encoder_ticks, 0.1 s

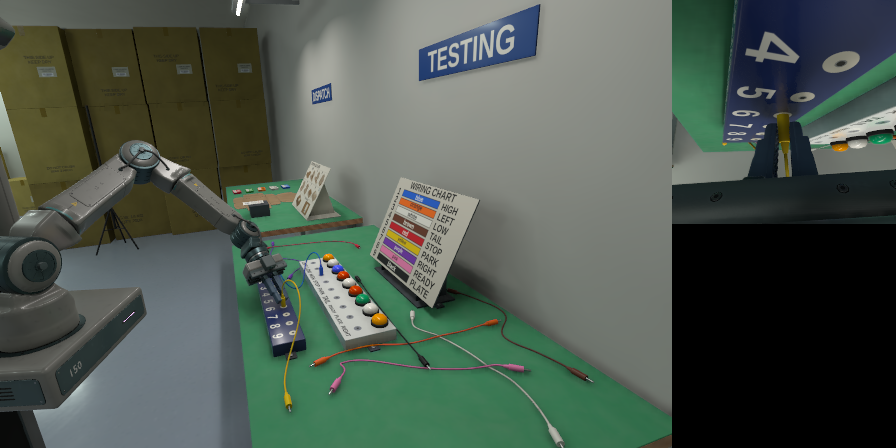R joints -76 61 -48 104 -18 33 111, 549 203 55, 49 -59 -64, 77 64 0, 10. Torso joints 485. Base. Camera 718 -691 514, -1 96 -28, 100 -1 -6
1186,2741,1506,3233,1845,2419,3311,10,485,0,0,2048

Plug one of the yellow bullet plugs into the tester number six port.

1188,2737,1508,3232,1846,2423,3308,0,486,0,0,2048
